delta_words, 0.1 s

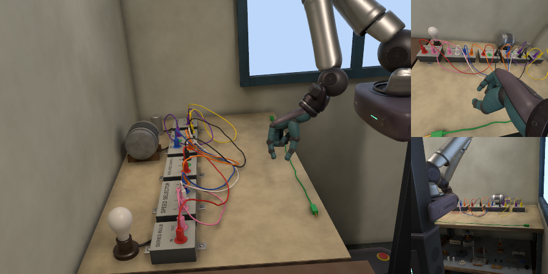R 170 467 914, -18 90 -40, -90 1 43, 11, tips 15 29 124, 15 66 126, 7 44 74, -10 40 66, -22 39 59. Base. Camera 580, -3 40 92, 100 8 0

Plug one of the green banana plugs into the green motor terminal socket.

R right 42 down 26 near 46 tipnear 1 ccw 13 open 1t500500500i500500500m500500500l500500500 B500500500
